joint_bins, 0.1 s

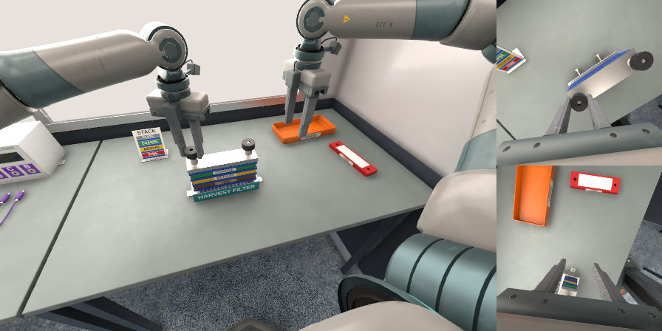R joints 139 59 -129 111 -67 87 137, 516 -385 209, 0 0 -100, -100 6 0, 66. L joints 102 5 -87 85 102 -95 -136, 577 -83 173, 0 0 -100, -60 -80 1, 38. Torso joints 589. Base. Head -26 43. Camera 130 -39 519, 65 -32 -69, -44 -90 0

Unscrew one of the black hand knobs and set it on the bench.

128 128 128 128 128 128 128 132 131 128 123 128 131 132 171 58 128 128 128 128 128 128
